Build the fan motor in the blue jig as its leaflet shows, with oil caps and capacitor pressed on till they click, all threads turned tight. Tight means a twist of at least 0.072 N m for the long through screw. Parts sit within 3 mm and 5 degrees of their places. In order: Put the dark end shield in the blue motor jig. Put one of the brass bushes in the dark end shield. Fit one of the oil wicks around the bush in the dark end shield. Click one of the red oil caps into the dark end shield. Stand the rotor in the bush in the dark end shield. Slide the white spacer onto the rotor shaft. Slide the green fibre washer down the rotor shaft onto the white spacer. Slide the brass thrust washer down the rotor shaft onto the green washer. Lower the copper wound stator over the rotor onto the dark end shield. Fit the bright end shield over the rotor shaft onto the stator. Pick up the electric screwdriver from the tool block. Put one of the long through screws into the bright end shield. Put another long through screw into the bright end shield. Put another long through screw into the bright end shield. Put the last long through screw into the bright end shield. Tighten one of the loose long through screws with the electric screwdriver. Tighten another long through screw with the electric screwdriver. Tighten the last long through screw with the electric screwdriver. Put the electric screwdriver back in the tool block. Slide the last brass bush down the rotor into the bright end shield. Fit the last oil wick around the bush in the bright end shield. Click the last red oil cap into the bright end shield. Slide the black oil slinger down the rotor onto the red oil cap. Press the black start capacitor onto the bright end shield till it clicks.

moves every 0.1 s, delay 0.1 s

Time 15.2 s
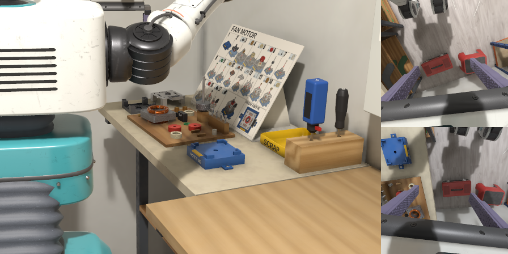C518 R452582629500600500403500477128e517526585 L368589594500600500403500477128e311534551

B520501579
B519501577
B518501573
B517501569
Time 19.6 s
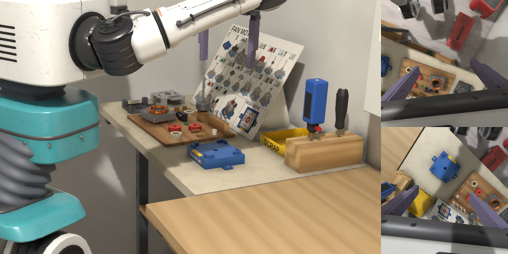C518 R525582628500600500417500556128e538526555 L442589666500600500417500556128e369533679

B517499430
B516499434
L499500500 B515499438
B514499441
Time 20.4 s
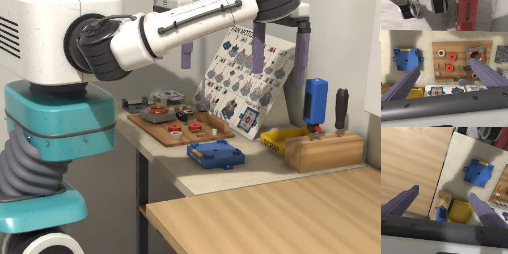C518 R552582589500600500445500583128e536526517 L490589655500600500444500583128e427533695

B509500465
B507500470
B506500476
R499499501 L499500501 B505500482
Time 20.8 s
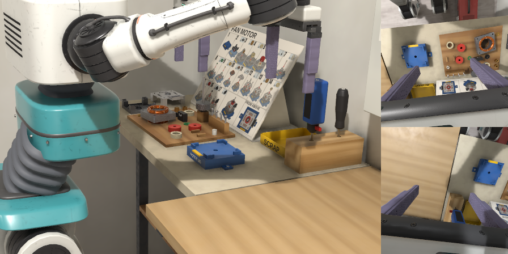C518 R557582575500600500455500589128e533526506 L503589649500600500455500589128e444533696

B503500487
R500500501 B502500492
hold
hold
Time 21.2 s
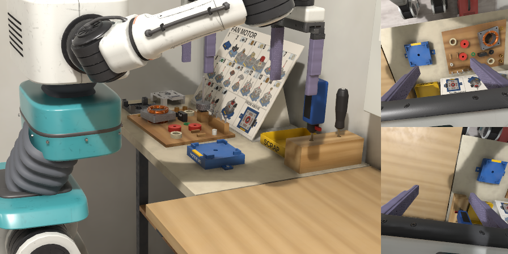C518 R558582572500600500458500591128e531526502 L507589647500600500458500591128e451534696

hold
hold
hold
L497503506500497500500
L492507513500493500474
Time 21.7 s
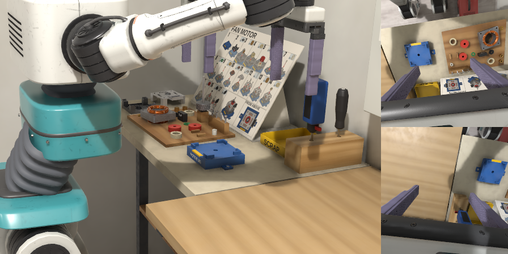C518 R558582572500600500458500591128e531526503 L507589647500600500458500591128e451534696

L488511520500488500500
L485514526500485500500
L483516529500484500500
L482516530500483500500
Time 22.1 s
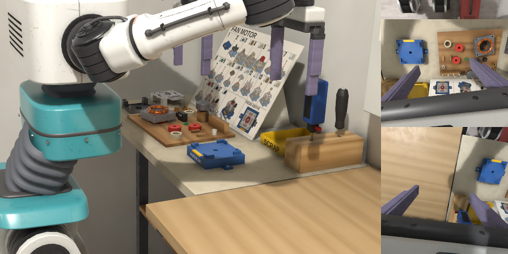C518 R558582572500600500458500591128e531526503 L502593655500600500443500582116e443537701

L482516530500483501500
L482516530500483501500
L482516530500483500500e470508508
L482517530501483500500e469507507
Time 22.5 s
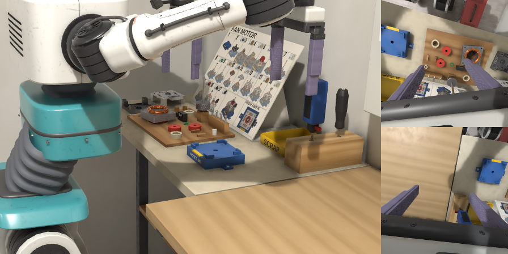C518 R558582572500600500458500591128e531526503 L495599667500600500426500567102e430542707

L482516530501483500500
L482516530500483500500
L483516530500483500500
L482516530500483501500
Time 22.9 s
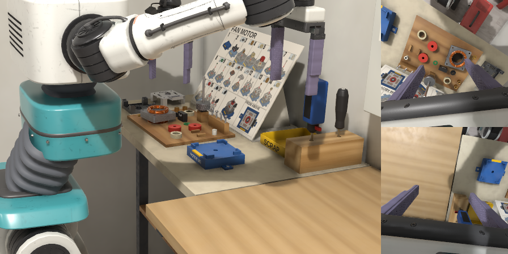C518 R558582572500600500458500591128e531526503 L486608682500600500410501543102e416546709

L482516530500483501500
L483516531501483500500
L482516530501482500500
L482516530500482500500
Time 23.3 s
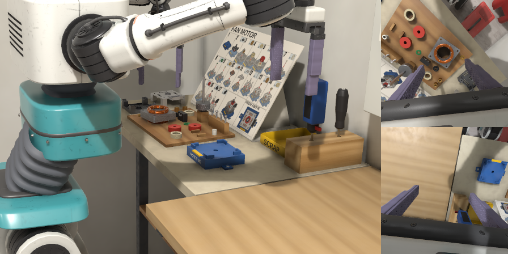C518 R558582572500600500458500591128e531526503 L479614694500600499402500521102e405550710

L482516530500483500500
L482517530501483500500
L482516530501483500500
L483516530500483500500
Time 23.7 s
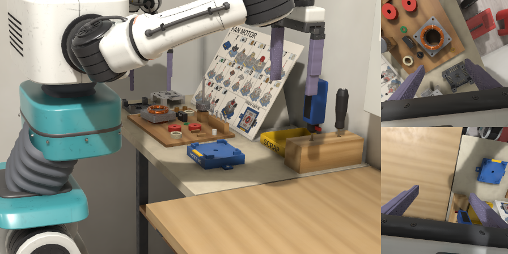C518 R558582572500600500458500591128e531526503 L470622709500600500400500490102e395553708

L483516529500484500500
L484515528501484500500
L487512522501487500500
L491508515500491500500
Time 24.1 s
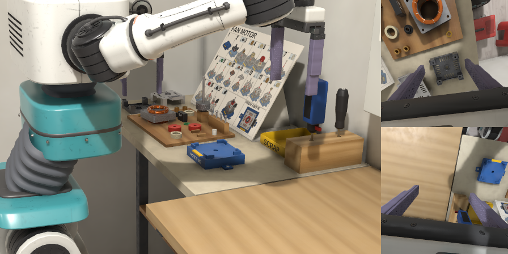C518 R558582572500600500458500591128e531526503 L463629722500600500406500465102e390555707

L495504508
hold
L500500500501500500500
hold
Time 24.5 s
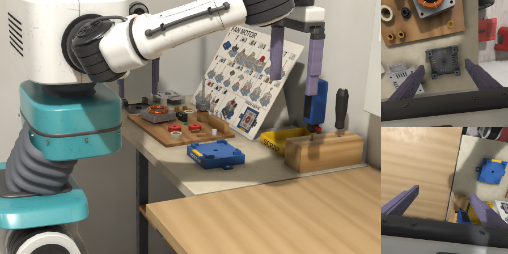C518 R558582572500600500458500591128e531526503 L461632726500600499409500458102e389555707

hold
L501506501
L501514502500499500500
L501520501
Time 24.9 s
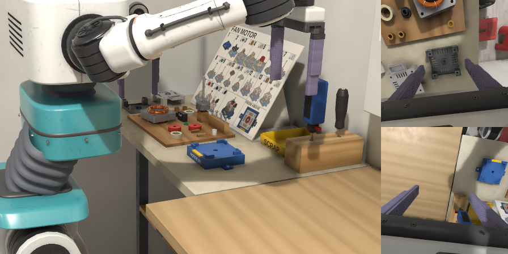C518 R558582572500600500458500591128e531526503 L461632726500600500409500458102e389555707

L500522500
L500517500
L500511500
L500505500
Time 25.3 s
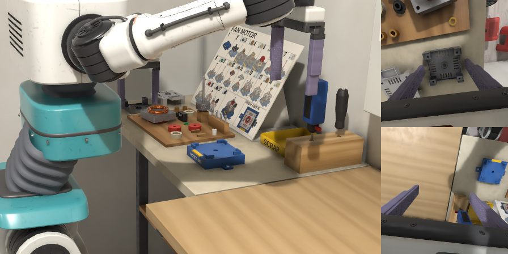C518 R558582572500600500458500591128e531526503 L461641727500600500410500457102e390556707

L500502500
hold
L500500500500500500460
L500500500500500500460
L500500500500500500460
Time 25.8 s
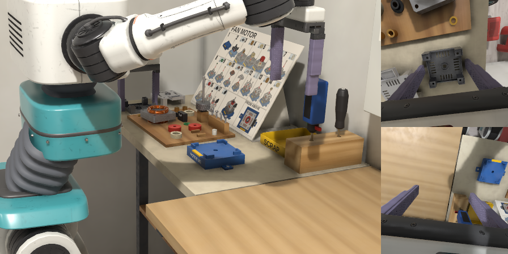C518 R558582572500600500458500591128e531526503 L461642727500600500410500457102e391556707

L500500500500500500460
L500500500500500500490
L500500500500500500490
L500500500500500500490
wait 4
L501490499
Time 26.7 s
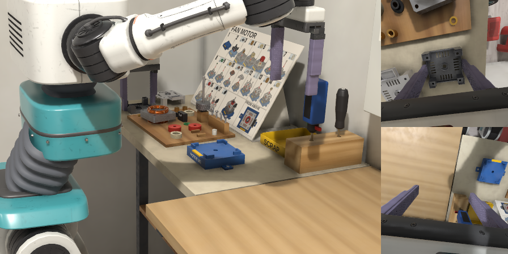C518 R558582572500600500458500591128e531526503 L461642727500600500410500457086e391556707

L502478496
L507469487
L513466478
L514475475500505500500
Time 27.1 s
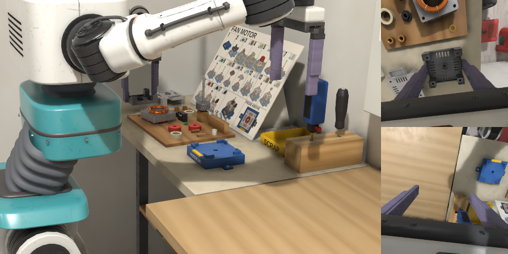C518 R558582572500600500458500591128e531526503 L462634724500600500410501457086e390555707

Re500500500 L514488476499511500500e510495503
L512496479499514500500
L512498480500516500500
L515500472500518500500
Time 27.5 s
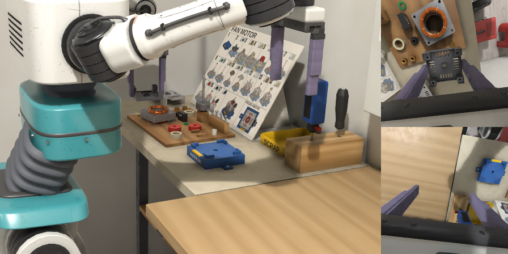C518 R558582572500600500458500591128e531526503 L468627714500600500405500470085e393554708

L521500463500518500500
L523500459500518500500
L523500458499517500500
L523499458499517500500e532494502
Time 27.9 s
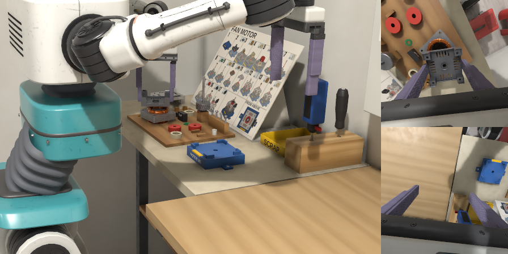C518 R558582572500600500458500591128e531526503 L477627696500600501400500500085e402553710

L523499458499518500500
L523499459500518500500
L523500458500517500500
L523499459499517499500
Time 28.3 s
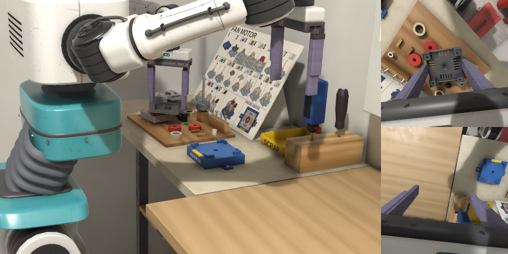C518 R558582572500600500458500591128e531526503 L488627678500600501404499527085e418551710

L523499459499517499500
L523499458499518500500e543497488
L524499458500518500500e542495486
L523500459500517499500e543497481
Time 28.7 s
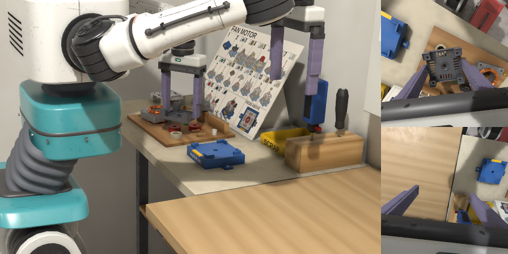C518 R558582572500600500458500591128e531526503 L498627659499600500415499552085e437551706

L523500459500517499500
L523499459499518500500
L523499459499518500500
L523499458500517499500
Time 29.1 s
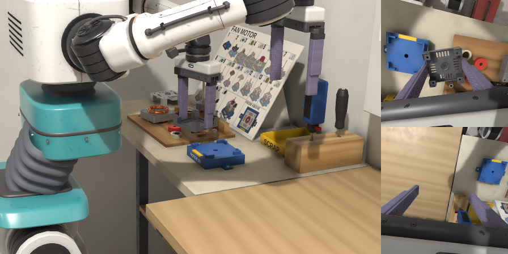C518 R558582572500600500458500591128e531526503 L508627641499600500432499573085e455550697

L522500459500517499500
L520500464499517499500
L517501471499516499500
L512506479500510499500
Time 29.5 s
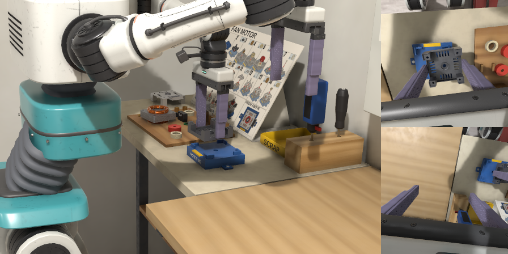C518 R558582572500600500458500591128e531526503 L517627624500600500453500588085e470551684

L507511486
L504509493
hold
hold
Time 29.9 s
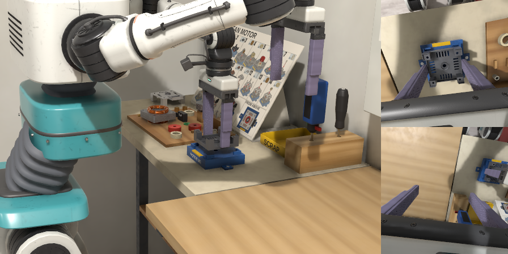C518 R558582572500600500458500591128e531526503 L520631619500600500458500591085e474553678

hold
L499503500
L499507499500501501500
L499508499
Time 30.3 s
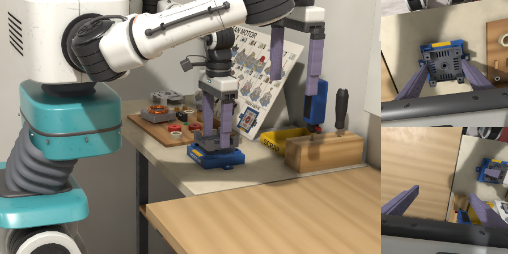C518 R558582572500600500458500591128e531526503 L520632619500600500458500591085e474554678

L500507499
L500507500
L500507500
hold
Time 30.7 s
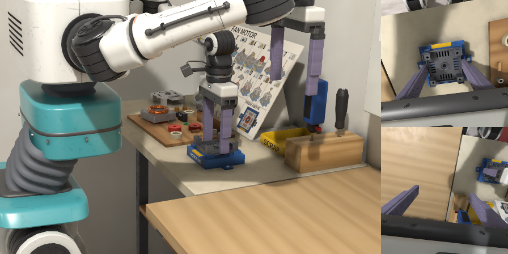C518 R558582572500600500458500591128e531526503 L520635618500600500459500591085e475556677

hold
L500501500500500500510
L500501500500500500509
hold
hold
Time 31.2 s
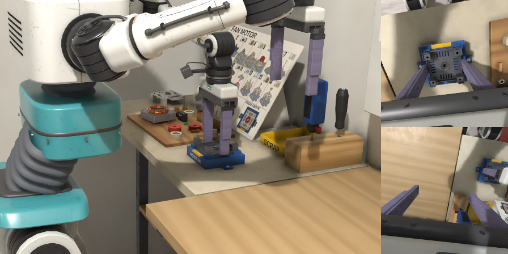C518 R558582572500600500458500591128e531526503 L520635618500600500459500591094e475556677

hold
hold
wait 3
L500489501
Re500501500 L499478503e497485504
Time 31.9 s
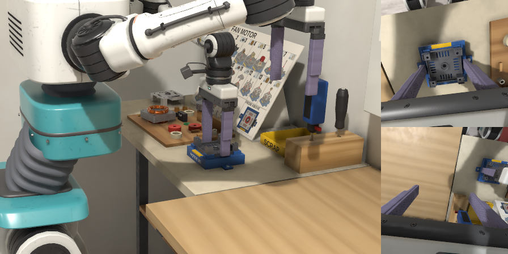C518 R558582572500600500458500591128e531526503 L519635618500600500459500591094e475556677

L496469513
L492467525500500500460
L489478538500500500460
L487492547500500500460
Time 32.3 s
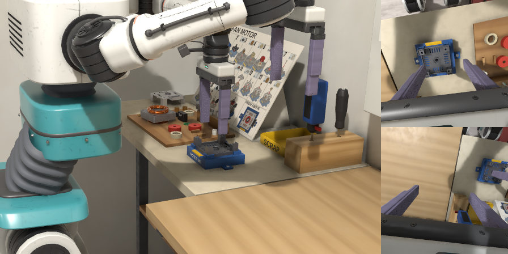C518 R558582572500600500458500591128e531526503 L517622626501600500459500591094e471549682

L486500551500500501460
L485502551500500501460
L485503550500500500469
L485502551
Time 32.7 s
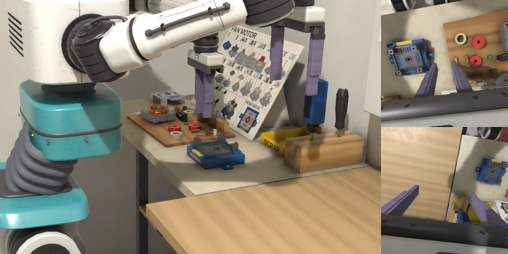C518 R558582572500600500458500591128e531526503 L511622649500600499459501591025e456549696

L485502551501499501500e465500518
L486502551e468500514
L486502551e468500512
L485503551
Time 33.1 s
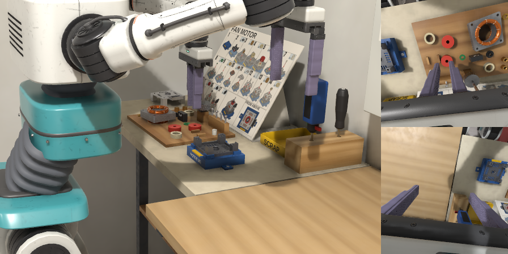C518 R558582572500600500458500591128e531526503 L505623671500600500458500591023e440550705

L485502551
L485503551
L486503551
L486503551
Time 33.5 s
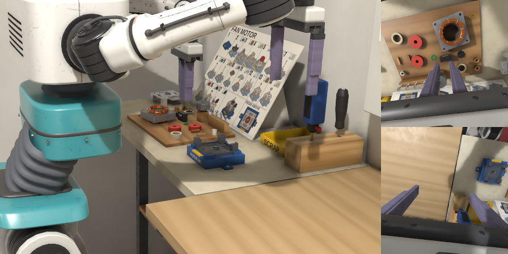C518 R558582572500600500458500591128e531526503 L498624694500600500458500591023e426551709

L486506549
L487512544
L491518529
L497519513
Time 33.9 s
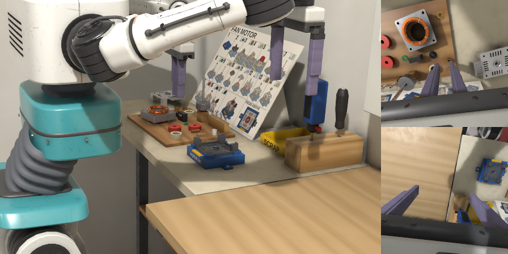C518 R558582572500600500458500591128e531526503 L493628714500600499458500591023e418553710

L499513504
hold
hold
hold
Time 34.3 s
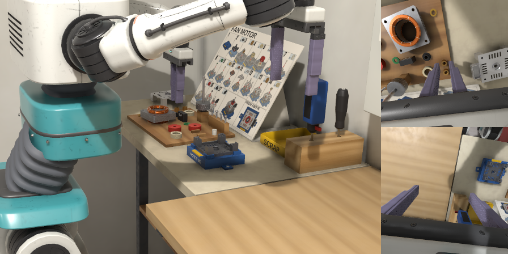C518 R558582572500600500458500591128e531526503 L492633716500600500458500591023e418555710

L500507499e500499500
L500514499e502499501
L500515500e503501500
L501511500e501505499
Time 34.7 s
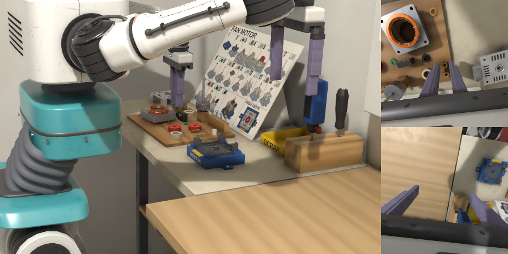C518 R558582572500600500458500591128e531526503 L492637716500600500458500591023e419555710

L500506500e499504500
L500502500e499500500
hold
L501499499500500500477
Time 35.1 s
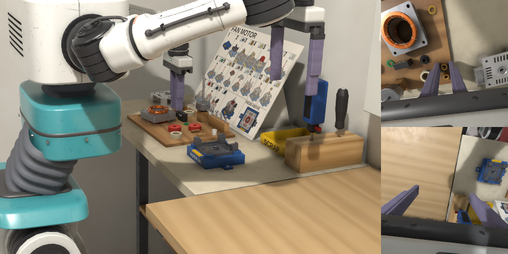C518 R558582572500600500458500591128e531526503 L492639716500600500458500591023e419556710

hold
L500500500
hold
hold
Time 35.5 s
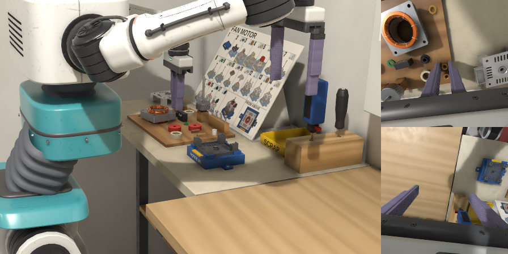C518 R558582572500600500458500591128e531526503 L492639716500600500458500591020e419556710

hold
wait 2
L500490500
L501480498
L504474486
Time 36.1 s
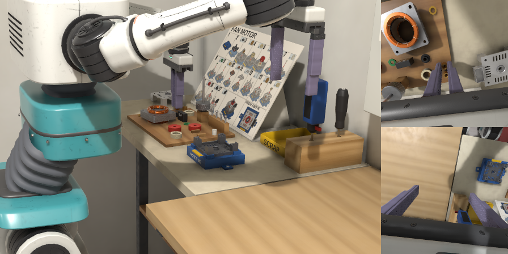C518 R558582572500600500458500591128e531526503 L492636716500600500458500591014e419555710

L507475473
L511484461500500500500
L514494454
L514499451
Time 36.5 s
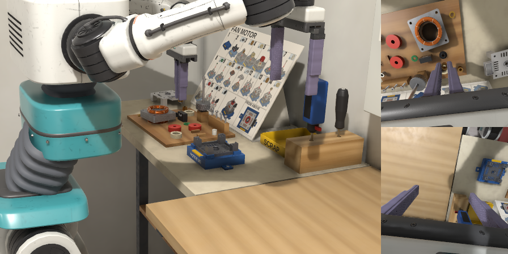C518 R558582572500600500458500591128e531526503 L496627702500600501458500591014e420553710

L514500450e523497496
L515499450e527496494
L515499450e530498492
L514500450e529498491
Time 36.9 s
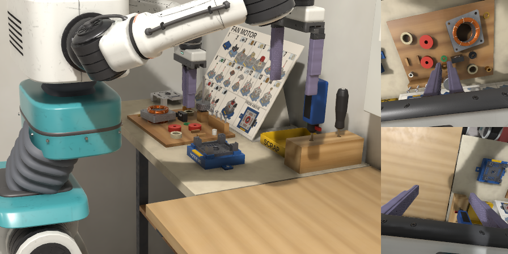C518 R558582572500600500458500591128e531526503 L502627683500600501458499591014e431551708

L514499451
L514499451
L515499450
L515499450
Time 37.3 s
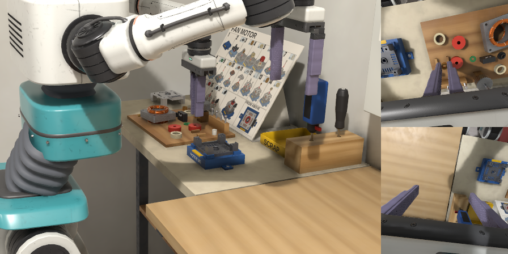C518 R558582572500600500458500591128e531526503 L508626658500600501458499591014e446551702

L514499451
L514499451
L514500451e533497472
L514500451
